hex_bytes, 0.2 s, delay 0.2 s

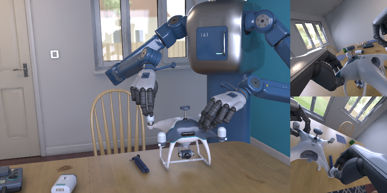R 8 324 1361, -1 100 -1, -28 -1 -96, 7, tips 22 54 175, 33 83 177, 9 81 177, -14 58 83, -31 58 75. L 239 362 1202, -51 85 -13, 53 43 73, 26, tips 21 -42 176, 34 -92 178, 9 -86 178, -14 -60 82, -31 -58 74. Camera 1283, -1 18 98, 100 4 0

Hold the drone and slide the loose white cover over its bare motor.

7FA7F983A800800800F66800800800800800800800800800800800800800800800800800800800800800EA3800800800800800800800800800800800800800800800
